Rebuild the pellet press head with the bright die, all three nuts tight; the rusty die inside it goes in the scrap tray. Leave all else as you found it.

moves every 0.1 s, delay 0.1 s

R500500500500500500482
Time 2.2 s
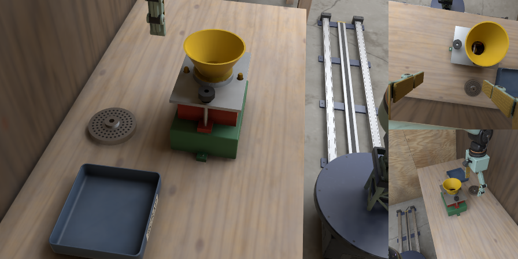C546 R487622462500600500481500402176e578462468

R502495498
R505487495500501500500
R513479486500502500500
R523474475500503500500
R532474466500503500500
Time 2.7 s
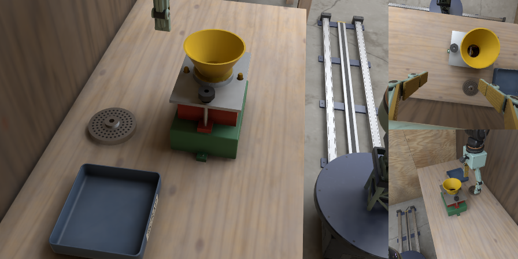C546 R493614456499600500478500403158e586457465

R536478461500503499500
R537486460500504498500
R535494462499504498500
R527502471
R516509483499501499500
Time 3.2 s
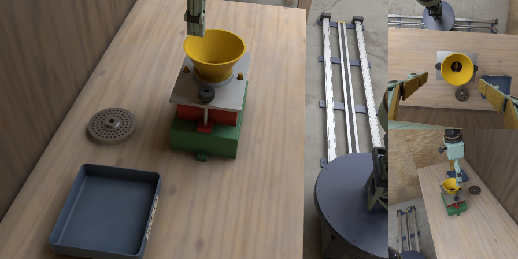C546 R511607437498600501472500404158e601448456

R507511493499501498500
hold
hold
R500500500
hold
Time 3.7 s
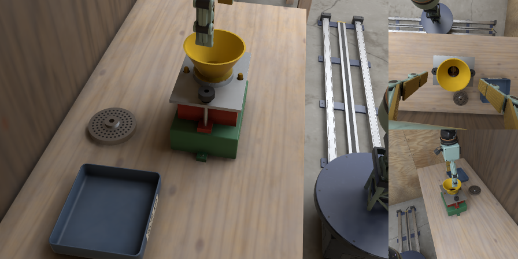C546 R513610435500600500471500404158e600449455

R500505500
R500511500
R500518500
R500524500
R500526500
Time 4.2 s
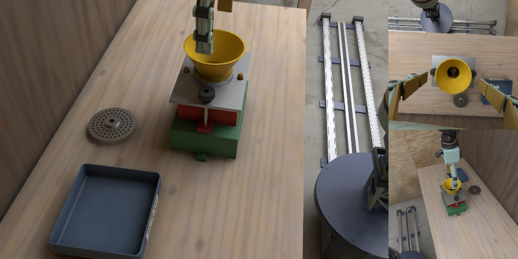C546 R513618435500600500471500404158e596452454

R500526499
R500519500
R501514500
R500507500
R500502500
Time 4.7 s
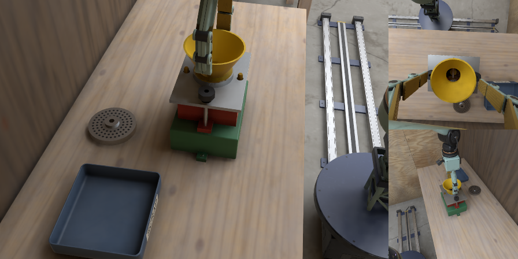C546 R513627435500600500471500404158e590455453

hold
R500500500500500500472
hold
hold
hold
hold
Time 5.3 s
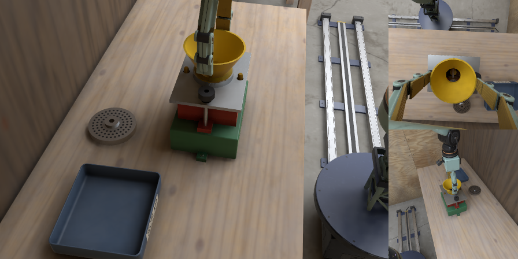C546 R513627435500600500471500404134e590455453

hold
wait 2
R500489500
R500478498
R502470489500503500500
R502471476500506500500
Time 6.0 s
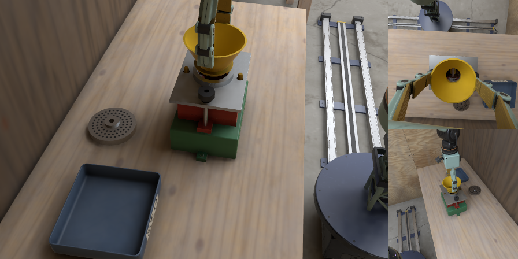C546 R513619433500600500469500405134e595452453

R503477458500511500500
R504487443500516500500
R505501435500517500500
R506511435499517500500
R505522439497518500500
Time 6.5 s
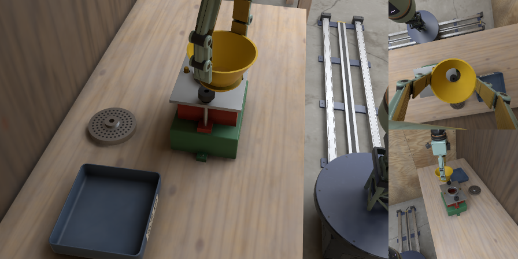C546 R516615404500600503444502417134e598454438

R505531443497518500500
R504542450497517500500
R504549457498518500500
R503556467497518501500
R502559475497517501500
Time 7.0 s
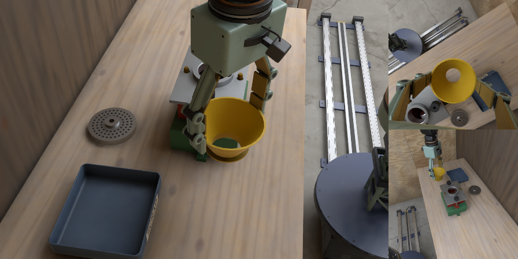C546 R518638378501600502419502442134e586467418

R501557484498516501500
R501552490498514501500
R501543496499510501500
R500533500499505501500
R500521501499502500500
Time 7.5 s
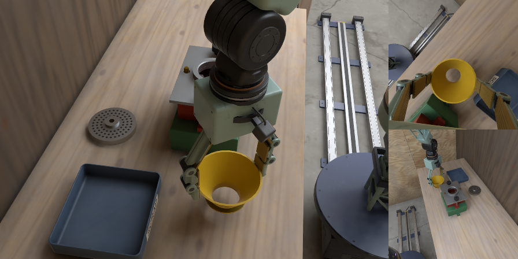C546 R519664372500600501408500461134e575482408

R499512501
R500505501
hold
hold
R500501500500500500513
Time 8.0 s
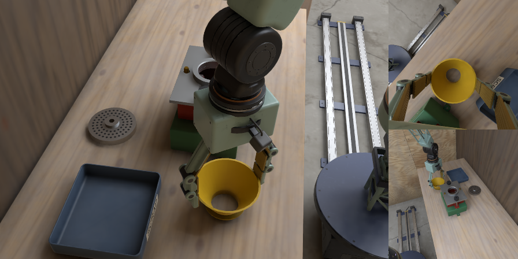C546 R519667372500600500408500462134e573484407

hold
hold
hold
hold
hold
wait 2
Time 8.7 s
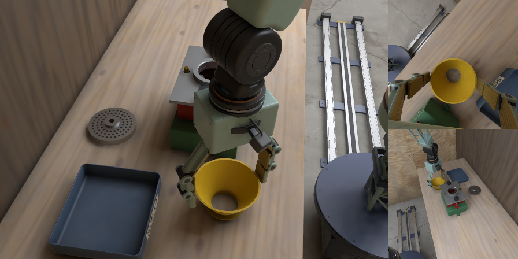C546 R519668372500600500408500462147e573484407

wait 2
R500490500
R500479501500501500500
R500465505500506500500
R499458511500513500500
R500453522500521500500
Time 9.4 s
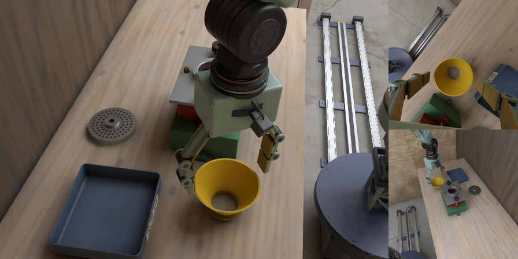C546 R518654375499600500404499471147e579475413

R500454533500527499500
R500460544500530499500
R499466549501530499500
R500472553501530498500
R499477555501530499500
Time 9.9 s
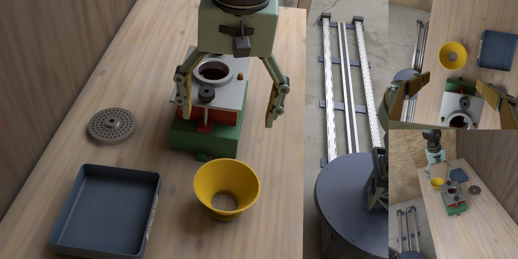C546 R518633398499600498403500526147e590460433

R499482557502530499500
R500484556502530499460
R500488556502529499460
R500490556502528499460
R500494556502528499500
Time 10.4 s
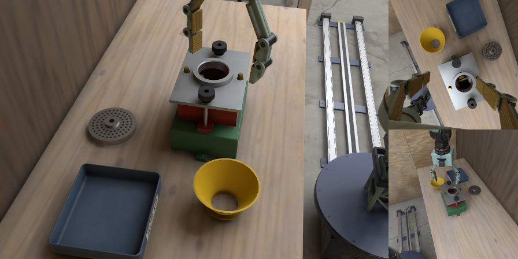C546 R518625428499600498431501573136e595453451

R499497556502528499460
R499500554502526499460
R500504549502522499460
R500509536503515500460
R500511521503507500500
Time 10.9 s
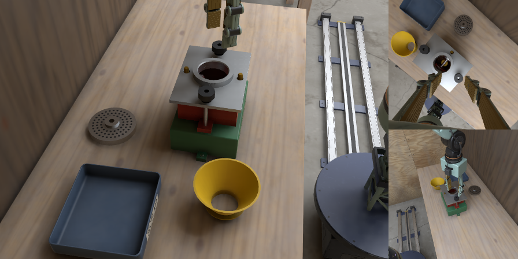C546 R517625455500600498469502595064e594451464

R500508508
hold
hold
hold
R500507500
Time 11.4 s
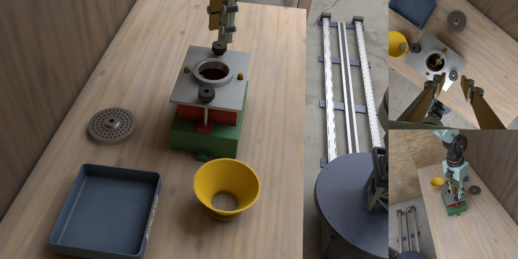C546 R517627457500600500470500595053e593452465

R500514500
R500521500
R501522500
R500518500
R500511500
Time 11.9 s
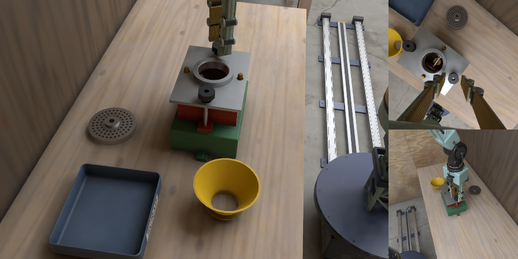C546 R517637457500600500470500595053e586457464

hold
R500502500
hold
R500500500500500500460
R500500500500500500460
R500500500500500500460
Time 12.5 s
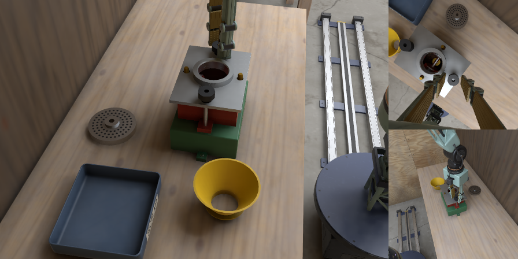C546 R517638457500600500470500595052e585457464

R500500500500500500460
R500500500500500500464
hold
hold
hold
R500500500500483500500
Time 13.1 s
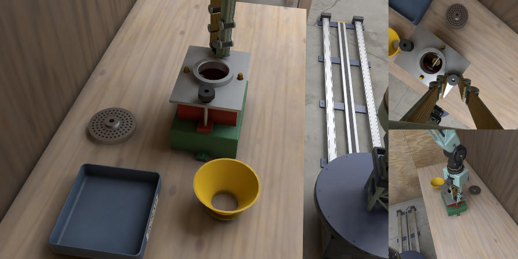C546 R517638457500600500470500595034e585457464

R500499500500466500500
R500499500500461500500
R500499500500461500500
R500499500500461500500
R500499500500461500500
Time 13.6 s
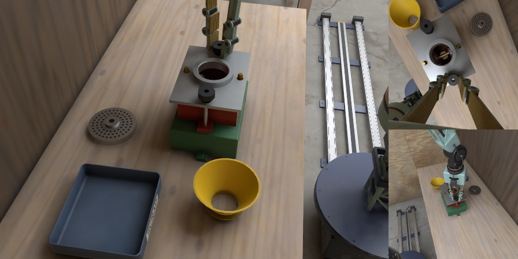C546 R517638457500600500420500560034e585457464

R500499499500461500500
R500499499500460500500
R500499499500460500500
R500499500500461500500
R500499500500461500500
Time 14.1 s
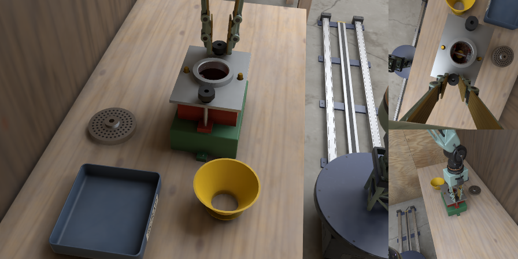C546 R517638457500600500401500488034e585457464

R500499499500461500500
R500499499500461500500
R500498499500461500500
R501498500500460500500
R501498500500460500500
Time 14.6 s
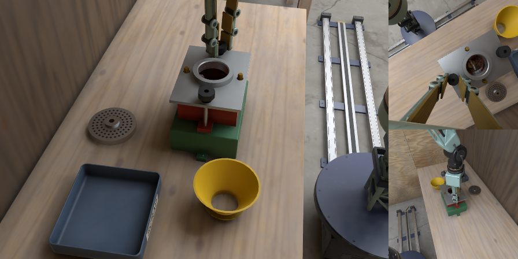C546 R517638457500600500435500424034e585457464

R501498500500461500500
R501498499500461500500
R501498499500461500500
R501498500500461500500
R501498500500460500500
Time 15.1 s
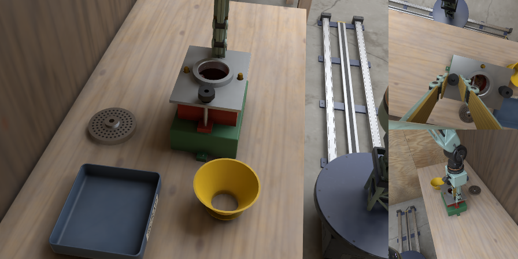C546 R517638457500600500505500400034e585457464

R501498500500461500500
R501498500500461500500
R501498500500461500500
R501498500500460500500
R501498500500461500500
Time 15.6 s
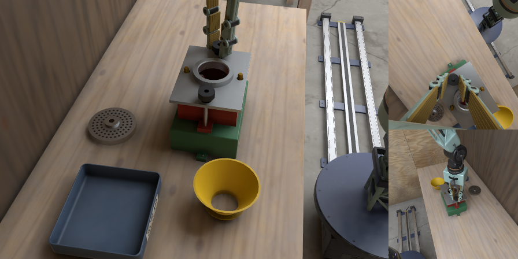C546 R517638457500600500572500431034e585457464

R501498500500461500500
R501497500500461500500
R500497500500461500500
R500497500500460500500
R500497500500461500500
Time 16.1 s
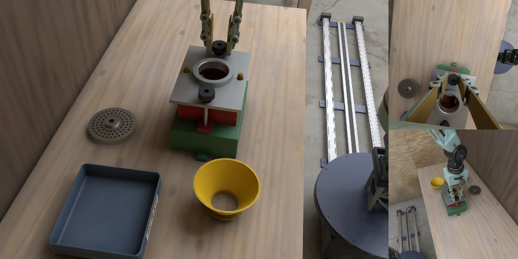C546 R517638457500600500600500499034e585457464

R500497500500461500500
R500497500500461500500
R500497500500460500500
R500497500500460500500
R500497500500461500500
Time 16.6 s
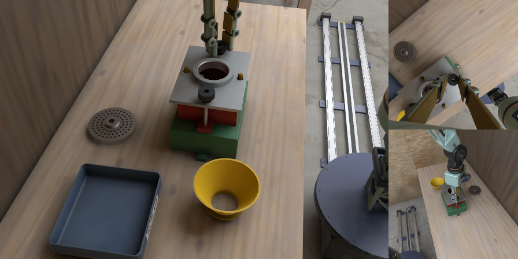C546 R517638457500600500573500568034e585457464

R500497500500461500500
R500497500500461500500
R500497500500464500500
R500497500500477500500
hold
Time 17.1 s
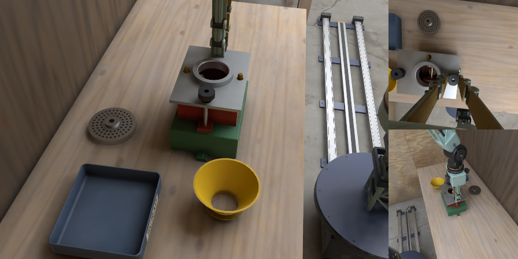C546 R517638457500600500512500599034e585457464

hold
hold
R500497500500500500510
hold
hold
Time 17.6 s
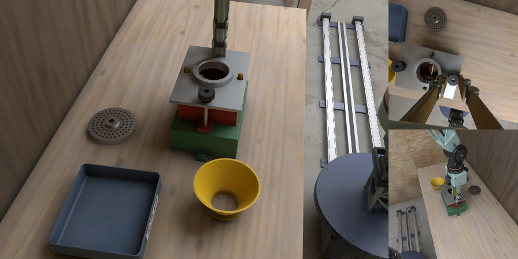C546 R517637457500600500509500600045e586457464

hold
R500501500500509500500
R500500500500525500500
R500500500500536500500
R500500500500539500500
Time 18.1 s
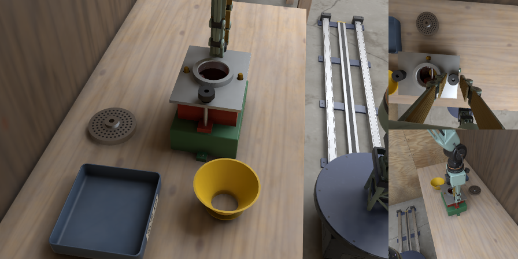C546 R517637457500600500541500591045e586457464

R500500500500540500500
R500500500500540500500
R500501500500539500500
R501501500500539500500
R500500500500539500500
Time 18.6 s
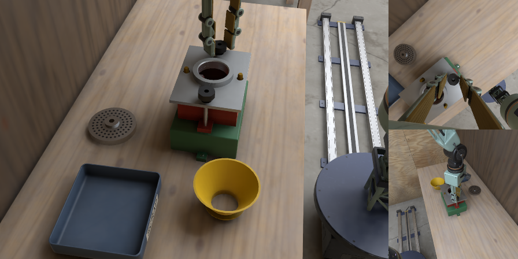C546 R517637457500600500592500539045e586457464

R500500500500539500500
R500500500500539500500
R500500500500540500500
R500500500500539500500
R500500500500539500500
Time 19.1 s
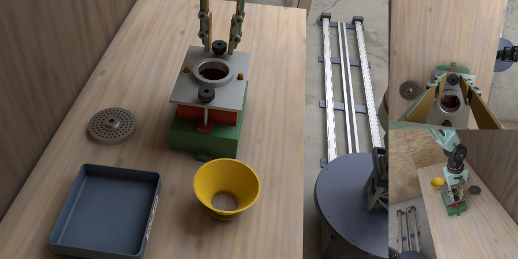C546 R517637457500600500594500465045e586457464

R500500500500539500500
R500500500500539500500
R500500500500539500500
R500500500500539500500
R500500500500539500500
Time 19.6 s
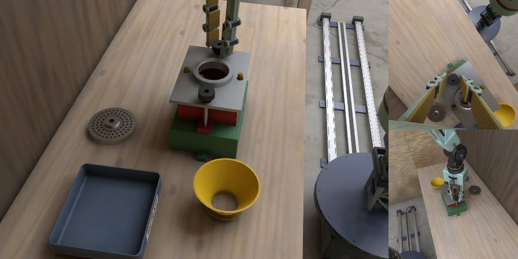C546 R517637457500600500544500410045e586457464

R500501500500539500500
R500501500500539500500
R500500500500539500500
R500500500500539500500
R500500500500539500500
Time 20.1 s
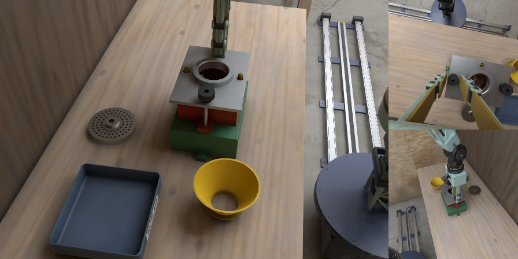C546 R517638457500600500471500404045e586457464

R500500500500540500500
R500500500500539500500
R500500500500539500500
R500500500500539500500
R500500500500539500500
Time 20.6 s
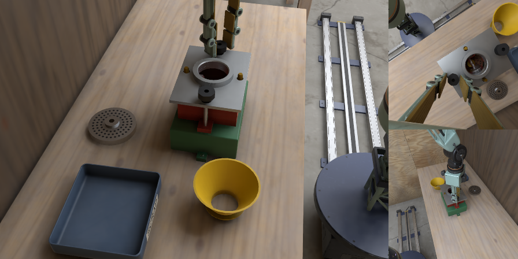C546 R517638457500600500413500451045e586457464

R500500500500539500500
R500500500500539500500
R500500500500539500500
R500501500500539500500
R500501500500539500500
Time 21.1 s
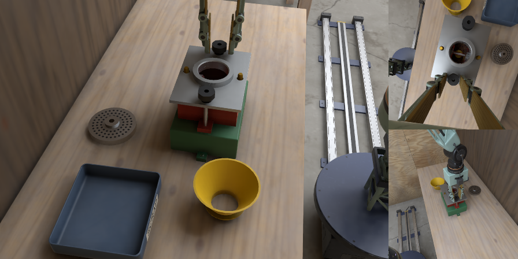C546 R517638457500600500403500523045e585457464

R500500500500539500500
R500499500500539500500
R500500500500540500500
R500501500500540500500
R500500500500539500500
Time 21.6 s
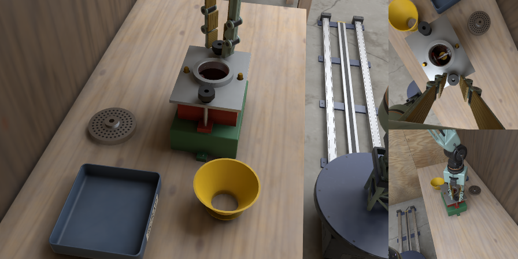C546 R517638457500600500445500584045e585457464

R500500500500530500460
R500500500500514501460
R500500500500503500460
R500500500500500500490
R500500500500499500490
